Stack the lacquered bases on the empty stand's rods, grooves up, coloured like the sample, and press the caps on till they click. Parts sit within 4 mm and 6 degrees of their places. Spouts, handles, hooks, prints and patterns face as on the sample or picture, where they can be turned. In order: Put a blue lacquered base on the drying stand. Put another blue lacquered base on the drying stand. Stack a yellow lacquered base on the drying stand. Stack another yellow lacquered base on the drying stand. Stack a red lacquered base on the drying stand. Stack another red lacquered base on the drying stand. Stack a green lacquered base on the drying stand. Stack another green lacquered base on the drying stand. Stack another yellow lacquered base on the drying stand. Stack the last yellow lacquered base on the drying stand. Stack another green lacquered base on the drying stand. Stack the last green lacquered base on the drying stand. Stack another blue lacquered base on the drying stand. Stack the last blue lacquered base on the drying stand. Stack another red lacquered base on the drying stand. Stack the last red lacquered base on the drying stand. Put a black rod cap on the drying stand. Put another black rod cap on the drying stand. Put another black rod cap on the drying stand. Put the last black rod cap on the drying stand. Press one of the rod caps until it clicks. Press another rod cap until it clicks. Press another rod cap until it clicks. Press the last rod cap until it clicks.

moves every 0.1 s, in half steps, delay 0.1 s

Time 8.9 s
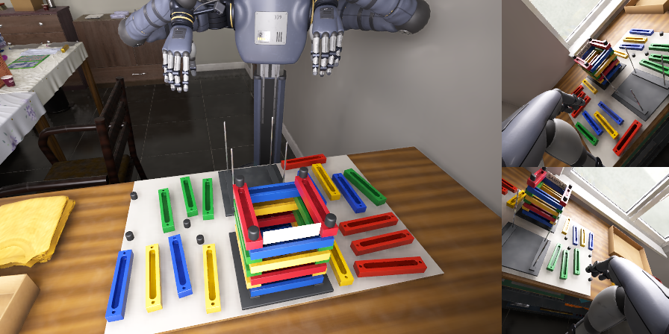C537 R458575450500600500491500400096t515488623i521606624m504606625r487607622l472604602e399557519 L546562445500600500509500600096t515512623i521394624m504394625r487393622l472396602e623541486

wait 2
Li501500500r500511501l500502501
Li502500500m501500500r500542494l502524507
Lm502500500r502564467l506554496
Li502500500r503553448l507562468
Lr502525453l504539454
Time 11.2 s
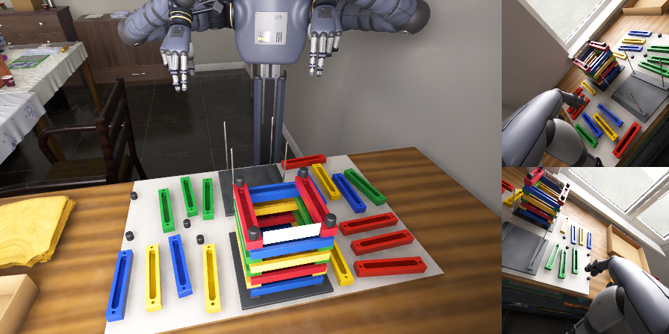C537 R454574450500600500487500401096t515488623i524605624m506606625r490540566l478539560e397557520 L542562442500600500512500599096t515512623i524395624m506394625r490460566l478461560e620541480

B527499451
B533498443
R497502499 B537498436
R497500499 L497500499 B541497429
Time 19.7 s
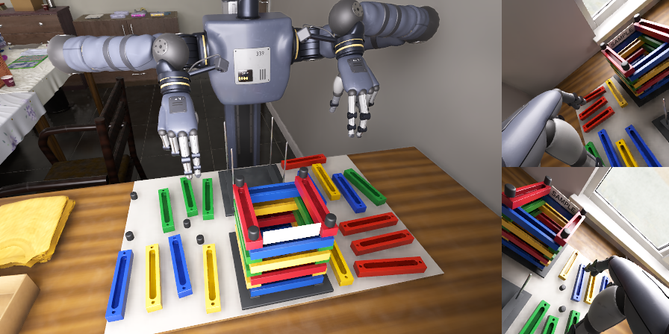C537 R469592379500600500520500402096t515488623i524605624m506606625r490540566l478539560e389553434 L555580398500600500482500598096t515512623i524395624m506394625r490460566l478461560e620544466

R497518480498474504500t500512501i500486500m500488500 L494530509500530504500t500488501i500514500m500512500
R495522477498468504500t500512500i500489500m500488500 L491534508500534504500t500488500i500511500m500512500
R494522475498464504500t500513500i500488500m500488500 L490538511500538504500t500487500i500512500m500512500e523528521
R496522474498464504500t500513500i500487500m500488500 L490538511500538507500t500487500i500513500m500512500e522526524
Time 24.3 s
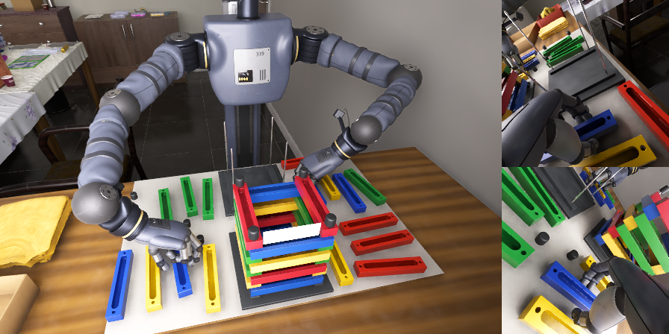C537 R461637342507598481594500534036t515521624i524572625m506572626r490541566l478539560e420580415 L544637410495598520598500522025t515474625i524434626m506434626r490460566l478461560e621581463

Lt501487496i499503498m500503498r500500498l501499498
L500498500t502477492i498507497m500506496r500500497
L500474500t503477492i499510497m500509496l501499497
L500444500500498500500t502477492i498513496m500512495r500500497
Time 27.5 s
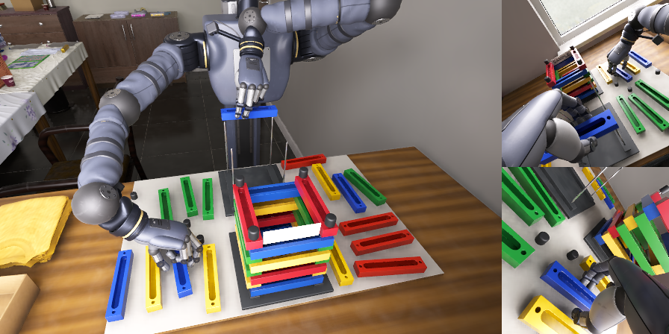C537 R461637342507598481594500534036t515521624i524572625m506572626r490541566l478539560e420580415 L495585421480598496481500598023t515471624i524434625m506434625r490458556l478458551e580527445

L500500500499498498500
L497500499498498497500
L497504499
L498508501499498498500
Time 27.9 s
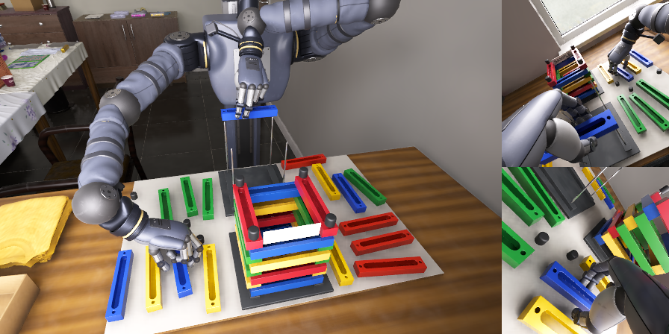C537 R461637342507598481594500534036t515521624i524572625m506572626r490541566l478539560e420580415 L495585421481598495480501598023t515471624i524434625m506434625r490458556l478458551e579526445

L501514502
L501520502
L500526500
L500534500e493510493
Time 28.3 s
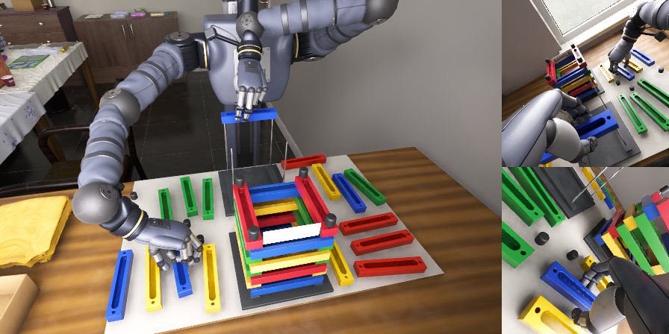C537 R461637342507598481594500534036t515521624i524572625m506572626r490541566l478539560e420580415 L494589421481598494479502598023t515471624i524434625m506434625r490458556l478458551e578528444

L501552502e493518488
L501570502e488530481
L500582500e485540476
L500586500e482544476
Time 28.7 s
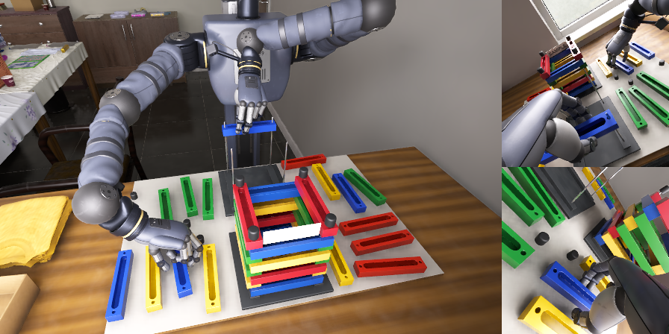C537 R461637342507598481594500534036t515521624i524572625m506572626r490541566l478539560e420580415 L494601421481598494479502598023t515471624i524434625m506434625r490458556l478458551e575534440

L500588500e482548476
L498588501e483548477
L500584500
L501576502
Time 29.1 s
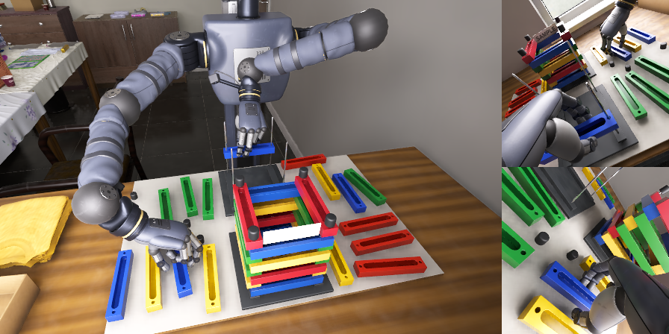C537 R461637342507598481594500534036t515521624i524572625m506572626r490541566l478539560e420580415 L494621421481598494479502598023t515471624i524434625m506434625r490458556l478458551e571545435

L500558500
L500538500
L501518502
L501504502
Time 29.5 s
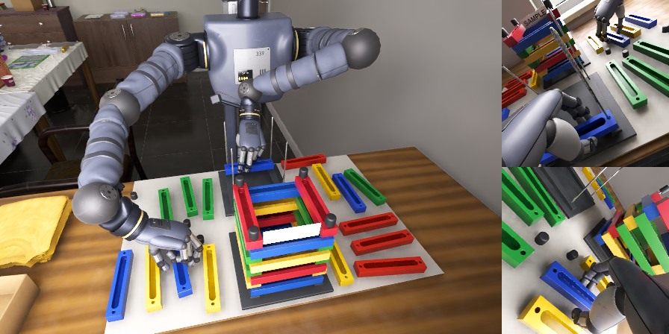C537 R461637342507598481594500534036t515521624i524572625m506572626r490541566l478539560e420580415 L494631421481598494479502598023t515471624i524434625m506434625r490458556l478458551e569551434

hold
hold
Rt500504501i500498501m500495500 L500500500502500499500t502483495i499509498m500509497
Rt500511501i500490501m500487500 Lt501494499i500503499m500503499
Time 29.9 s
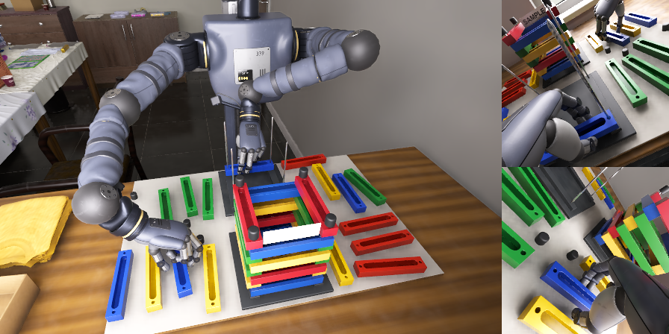C537 R461637342507598481594500534035t515522624i524572625m506572626r490541566l478539560e420580415 L494632421482598495479501598023t515472624i524434625m506434625r490458556l478458551e569551434

R500500500501500502500t500512500i500489500 Lt500501500i500499500m500499500
R500494500t500506500m500494500 L500496500t500502500i500498500m500498500
R500472500500500500500t500507498i500497499m500496498 L500474500t500503500i500497500m500497500e503478505
R502446503499502498500t501517495i499494498m500492496r500500498l501500498 L500444500t500504500i500496500m500496500e509458511
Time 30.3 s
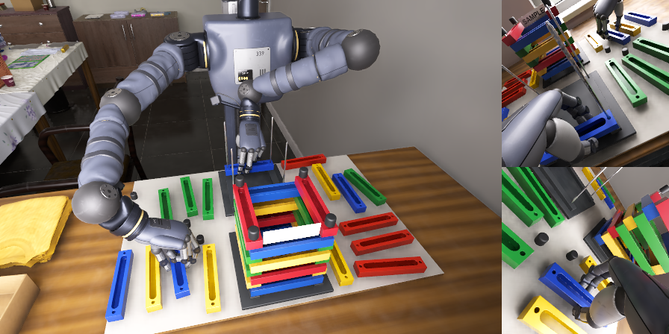C537 R461636342507598481594500534024t515525626i524565626m506565627r490541566l478539560e420580415 L494631421482598495479501598027t515474624i524432626m506432625r490458556l478458551e569551434

R510426513497514499500t503526491i498490496m500488494r500500497 L501416502t500505500i500496500r500500503l501502502e516444518
R521418522498526501500t503528490i498487496m499486494l501500497 L499400503t500503500r500501503l500501503e522438524
R525424529500534500500m499486494r500500497e438462525 L500392500m500499500r500502507l501502506e522438528
R528434530502536499500t502526491r500500497l501500497e446462527 L502390499r500500504e524440530
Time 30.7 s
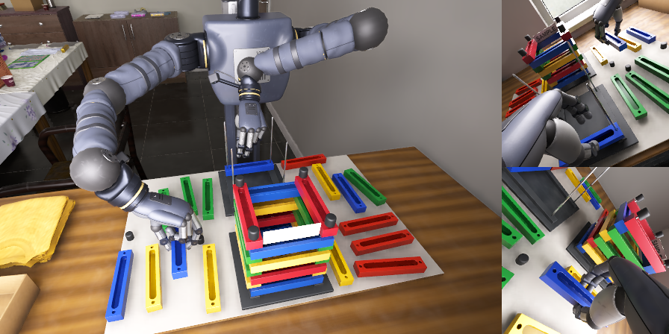C537 R464620345504598479598501522022t515528625i524565625m506565626r490541563l479539557e411574418 L494613421482598495479501598035t515478624i524428626m506428625r490458559l478460554e573540437

R528442530501538497500e455466523 L511392498500504500500r500501503l500500503e533446534
R530442529500538500500r500500497l500500498 L523398495501510497500r500500502l500500502e547454537
R530440529500538500500l500500498 L546412490500518493500l500500502e569470542
R530440529500538500500 L566428485501526490500r500500502e585486546
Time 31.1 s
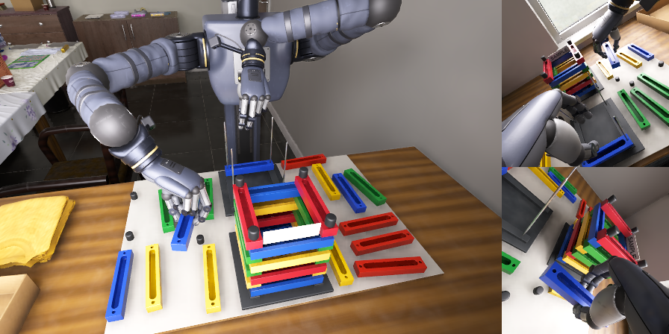C537 R471606352498598479600500490022t515528625i524565626m506565626r490540560l479539554e400564424 L499588420484599496486502599036t515478624i524428626m506428625r490459563l478461558e584527447

R530442529502538499500r500501497l500501498 L579454483501532487500r500500502
R531442528502538499500 L584476480501534487500
R530444529500538500500 L585496482499534487500r500500502
R528446530500538500500 L584502480499534487500
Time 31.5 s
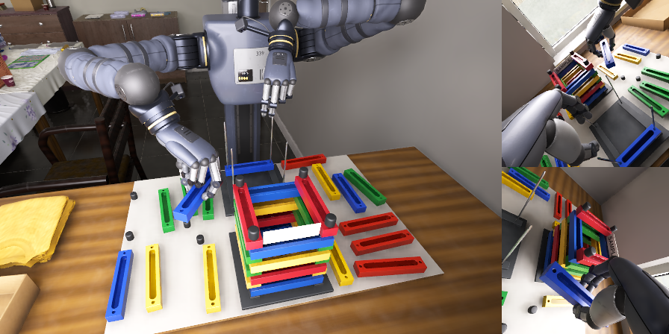C537 R476595357493598480594500466022t515528625i524565626m506565626r490541557l479540552e398558425 L515581417491600500507501600036t515478624i524428626m506428625r490459565l478461559e599529454

R531450530502538499500r499501499l500501499 L582506480499536487500
R532454532502538499500 L578508477496536486500e562534546
R536462534500538500500 L570514473496534486500e550532539
R537466536500538500500 L563518468494534487500e538534530
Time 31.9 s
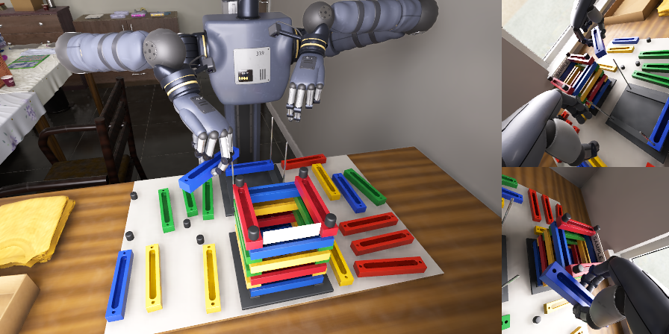C537 R483585364488598483581500441022t515528625i524565626m506565626r490542556l478541551e400550426 L533583412501600498533501594036t515478624i524428626m506428625r490459566l478461559e615537464

R538474538500538500500 L554524462494534487500e530534521
R539482539500536500500e535460492 L548530456494534487500e522532512
R543490542500536500500e541460491 L539536450493534488500
R544498543502538499500e549464488 L530540446491536489500
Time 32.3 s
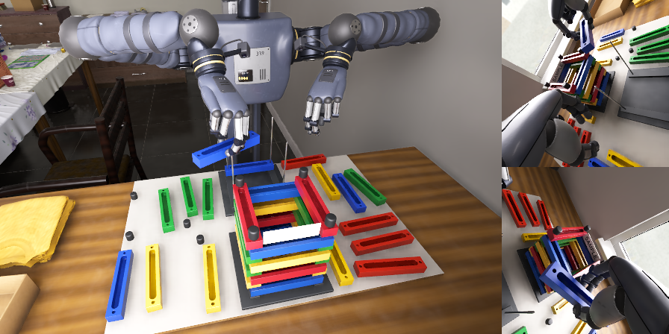C537 R492580374483598487559500420022t515528625i524565626m506565626r490542556l478541551e409539424 L545590402510599492558501581036t515478624i524428626m506428625r490459566l478461559e622546468

R546506547502538499500 L522544441491536489500
R547512549500538500500 L516548436491534489500
R546514547500536500500 L512550433489534490500
R544516543500534500500 L510552433487534491500
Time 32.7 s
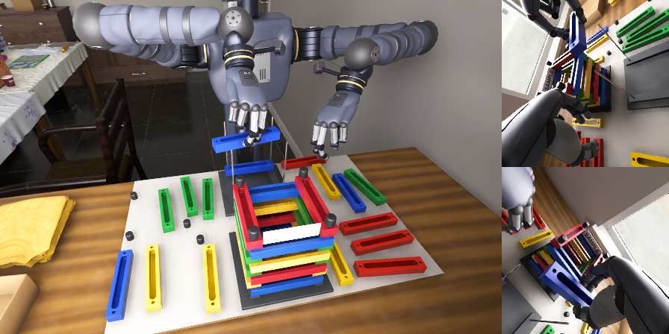C537 R502582384480598492535500406022t515528625i524565626m506565626r490542556l478541551e421534421 L549600388514598483577500563036t515478624i524428626m506428625r490459566l478461559e621553464

R537518536500528500500 L511552432489534493500
R526516526500520500500 L511552432489536493500
R511510514503512501500 L511552432487536494500e475538468
R503504505 L510552433487534494500
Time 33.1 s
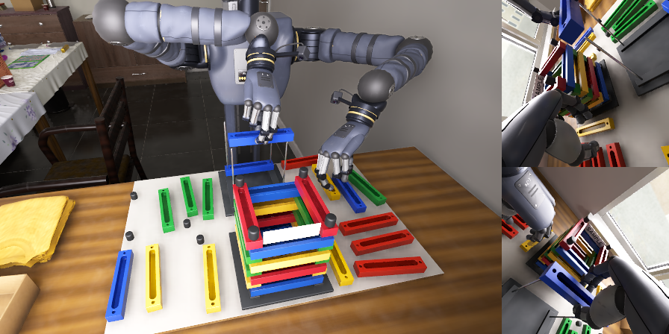C537 R507585390479598496519500402022t515528625i524565626m506565626r490542556l478541551e431532419 L552611372513595472591500541036t515478624i524428626m506428625r490459566l478461559e616562457

L511554434485534495500
L511556439485532495500
R500500500 L508554457491522496500
L503548479494512499500
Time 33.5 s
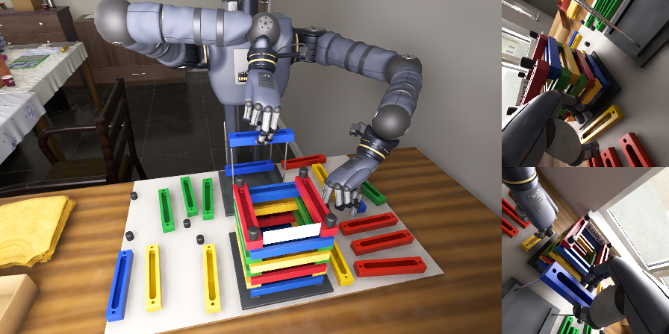C537 R507585390479598496519500402022t515528625i524565626m506565626r490542556l478541551e431532419 L553621360508592462598500522036t515478624i524428626m506428625r490459566l478461559e611571451

L500528493
hold
hold
hold
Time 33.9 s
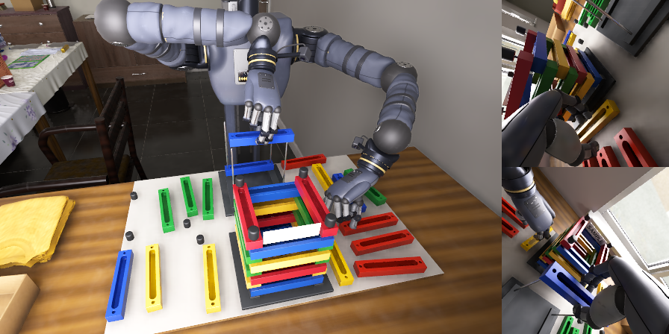C537 R507585390479598496519500402022t515528625i524565626m506565626r490542556l478541551e431532419 L553627359507591460598500519036t515478624i524428626m506428625r490459566l478461559e609576450

R497500499499498498500 L498516501
R496502500498496497500 L497530499499502498500
R496504500499496498500 L496534500
R496508500 L498524504500500500500e499504498
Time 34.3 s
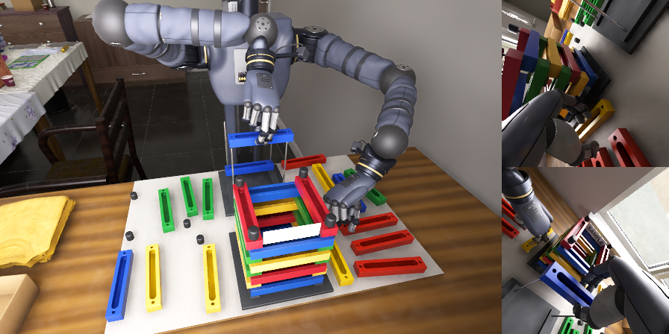C537 R507586390481598495521499402022t515528625i524565626m506565626r490542556l478541551e429533419 L553631358508591460598500518036t515478624i524428626m506428625r490459566l478461559e608578450

R498514501500498500500e497500499 L497516518
R500518500 L496504531
R501524502 L494500544
R501534502 L493500549
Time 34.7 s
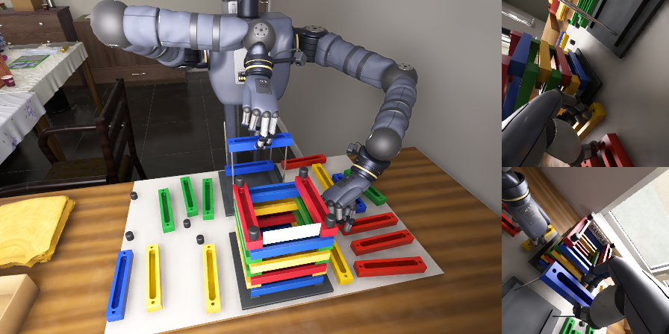C537 R506589390481598495522499403022t515528625i524565626m506565626r490542556l478541551e429533419 L552633363508591460598500518036t515478624i524428625m506428625r490459566l478461559e610577452

R500552500 L492500552
R500570500 L492500552
R500582500e508536486 L492500552i499500500
R500586500e510536486 L492500552
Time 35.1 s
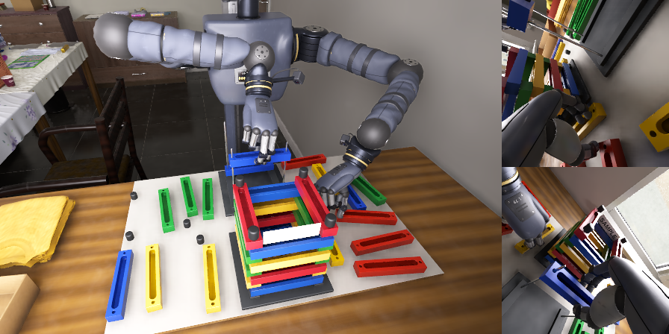C537 R507604390480598495522499402022t515528625i524565626m506565626r490542556l478541551e430541416 L551633375508591460598500519036t515478624i524428625m506428625r490459566l478461559e618575459

R500588500e509542485 L492500552
R498586501e512546485 L491500550
R498584501e513544487 L493500545
R500578500 L494498539i501500500
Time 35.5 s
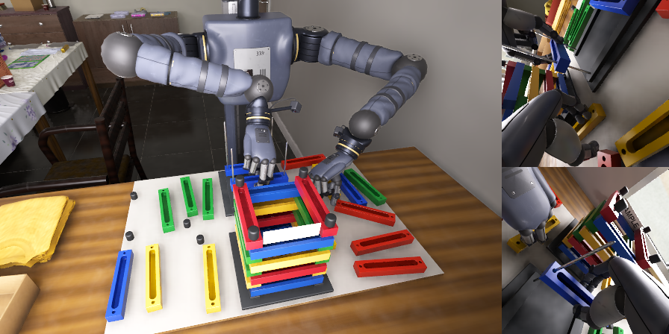C537 R506620390480598495522499402022t515528625i524565626m506565626r490542556l478541551e432547413 L549633385508591460598500518036t515478624i523428625m506428625r490459566l478461559e621574463

R500558500 L496484524
R500538500 L498472508
R500518500 L500466500
L500470500
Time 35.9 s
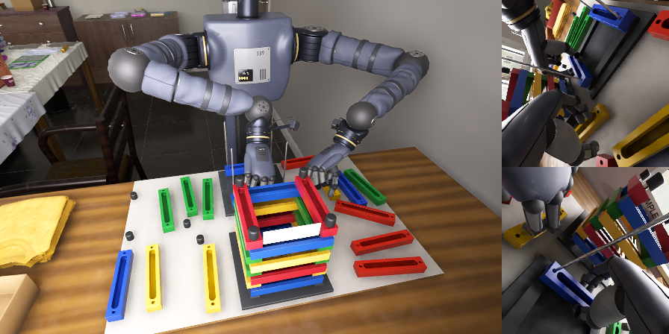C537 R507632390481598495522499402022t515528625i524565626m506565626r490542556l478541551e434556411 L548629389507591460598500519036t515478624i524428625m506428625r490459566l478461559e624572466

L500482500
hold
hold
Rt501520494i499490497m500489495r500501500l500501500 L496498493510502501500t500503500i500497500m500497500
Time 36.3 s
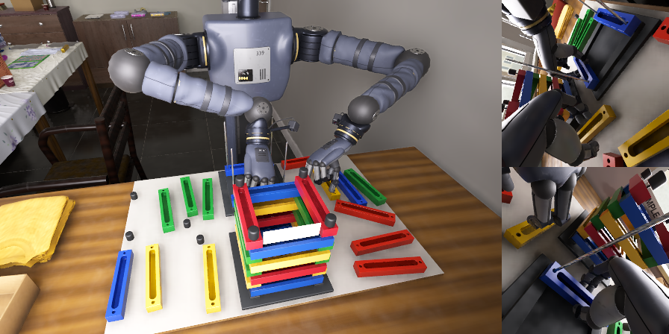C537 R507632390481598495522499402022t515528625i524565626m506565626r490542556l478541551e434556411 L549626389508591460598500518036t515478624i524428625m506428625r490459566l478461559e624571466

R498500501499500498500t500507498i500497499m500496498l500501500 L492496484521502503500
Rt500499500i500501500m500501500r500499500l500499500 L487496472529502505500
R500496500t500498500i500502500m499502500r500499500l500499500 L485498469534504505500e455498448
R500470500t500497500i500503500m500503500 L484498470536504505500
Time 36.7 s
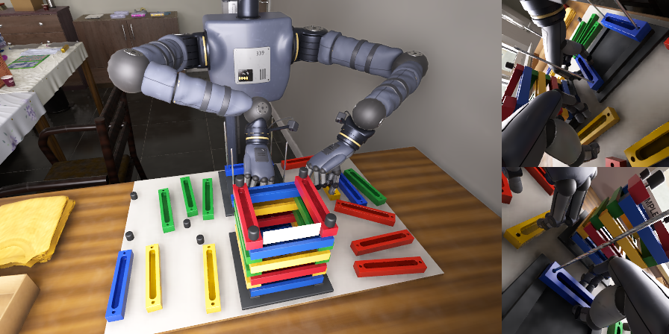C537 R506632390481598494522499402025t515526625i524566626m506566626r490542556l478541551e434556411 L547626386504597476599500517041t515481624i524425626m506425625r490459566l478461559e620571461

R500442500501500502500t500496500i500504500m500504500e495462508 L485502472535504507500
R500414500t500492500i499508500m500509500r500499504l500500503e491446513 L487516480527504505500
R501396502t500494500r500499503l501499503e486442516 L493526488515502502500
R501388502m500505499r500499507l501499506e486444518 L499520494507500500500
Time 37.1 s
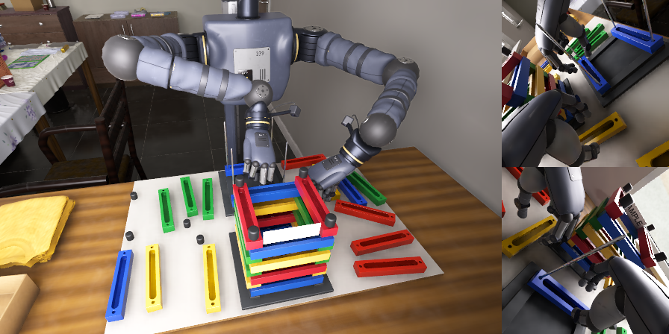C537 R506618389481598495522499402037t515520625i524573626m506573626r490541558l477541553e433549413 L543628381500600498599500513041t515481624i524425626m506425625r490459566l478461559e609573450

R498388501500498500500t500500499m500501499e482446521
R485392495500492500500l501499504e467452526 L500500500
R469402491500484500500r500500502e450462529
R451436486500474500500r500500502
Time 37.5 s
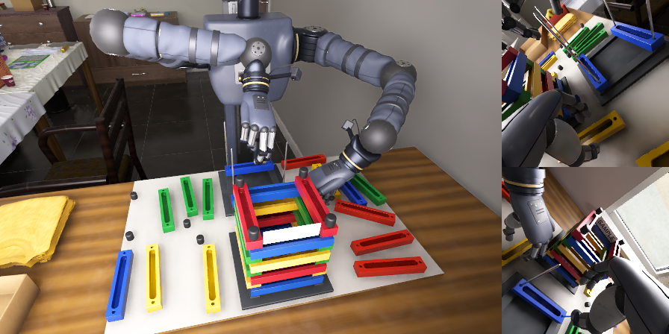C537 R504592389481598493528499404041t515519624i523575626m506575625r490540564l479539558e424535419 L543630381500600500599500514041t515481624i524425626m506425625r490459566l478461559e607574448

R436470481500466500500r500500502l500500501
R430502478500464500500
R430522478500462500500
R432534479500462500500
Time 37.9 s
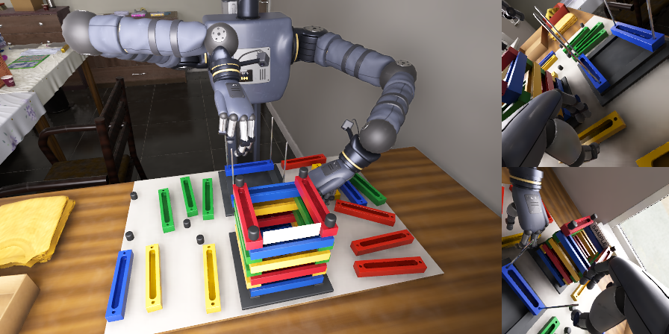C537 R491589385483598489549499413041t515519624i523575626m506575625r490540566l478539559e410539424 L543630381500600500599500514041t515481624i524425626m506425625r490459566l478461559e607574448

R434538478501462502500
R441538473501462502500e438538537
R449538468500462500500e452530532
R459538464500462500500
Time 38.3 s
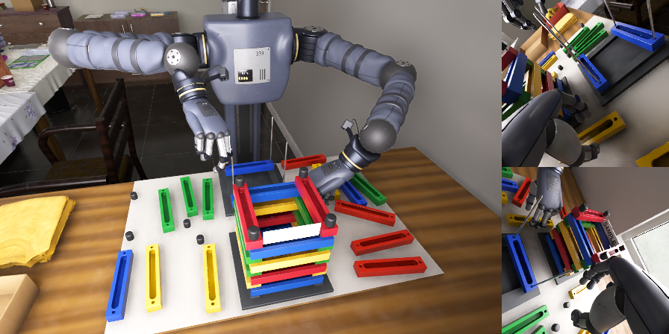C537 R478597379486598485572500430041t515519624i523575626m506575625r490540566l478539559e393549431 L543630381500600500599500514041t515481624i524425626m506425625r490459566l478461559e607574448

R468538461498462501500
R477540455498462501500
R485540450500462500500
R497538446500462500500
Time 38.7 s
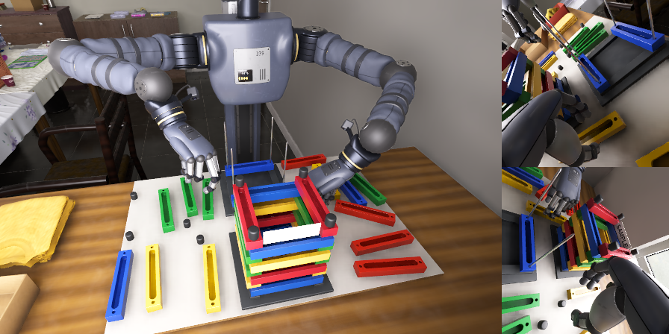C537 R471607369492598482590500456041t515519624i523575626m506575625r490540566l478539559e389556433 L543630381500600500599500514041t515481624i524425626m506425625r490459566l478461559e607574449

R504538443498462501500
R513538438498462501500
R517538433498460501500
R521538432498460501500
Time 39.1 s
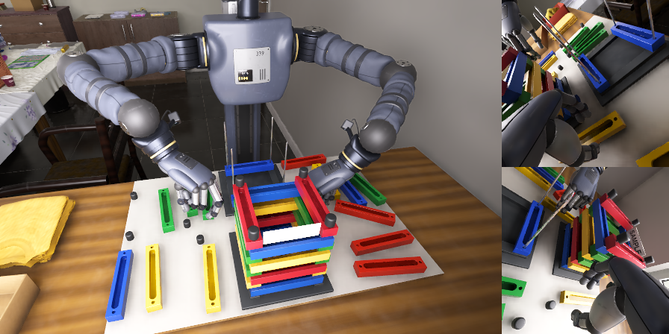C537 R473614357496598480598500479041t515519624i523575626m506575625r490540566l478539559e395561427 L543630381500600500599500514041t515481624i524425626m506425625r490459566l478461559e607574448

R523538431498462501500
R522538434498464501500e590530455
R520540438498466501500
R514542454497474499500
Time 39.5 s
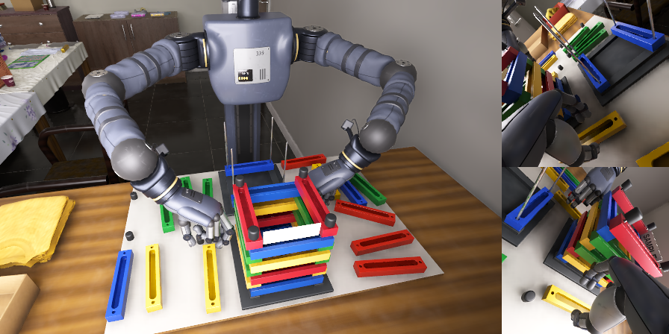C537 R479623341502598480599500510041t515519624i523575626m506575625r490540566l478539559e418571414 L543630381500600500599500514041t515481624i524425626m506425625r490459566l478461559e607574448

R507546474497486499500
R500532488498494501500
hold
hold
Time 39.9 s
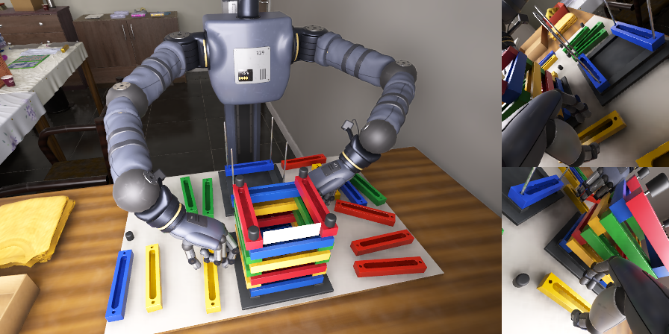C537 R480630338504598480598500518041t515519624i523575626m506575625r490540566l478539559e427575412 L543630381500600500599500514041t515481624i524425626m506425625r490459566l478461559e607574448

R499498498
hold
hold
R496502498 L500514500
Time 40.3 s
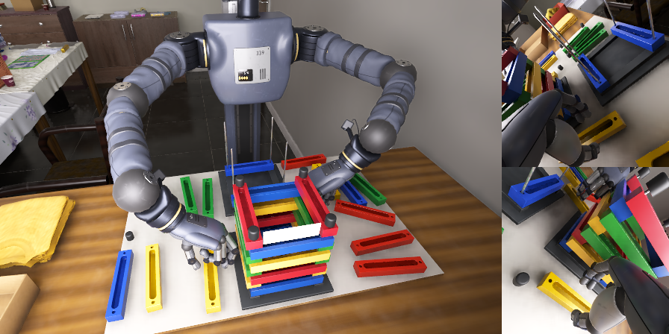C537 R480630338503598480598500517041t515519624i523575626m506575625r490540566l478539559e427575412 L543630381500600500599500514041t515481624i524425626m506425625r490459566l478461559e607574448

R494508494 L501528502
R497518495 L501534502
R501526497 L500530500
R501528502 L500518500
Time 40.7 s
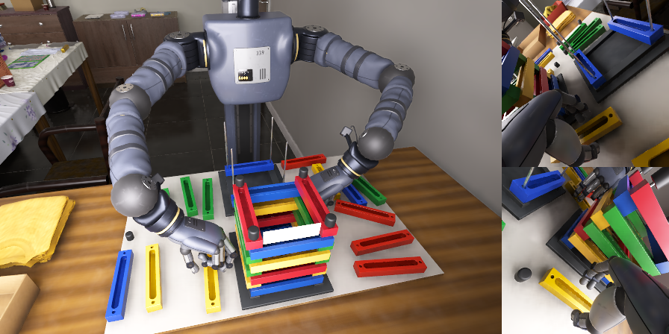C537 R479634337503598480599500517041t515519624i523575626m506575625r490540566l478539559e429577412 L543636381500600500599500514041t515481624i524425626m506425625r490459566l478461559e606577449

R498524501
R498514501
hold
hold
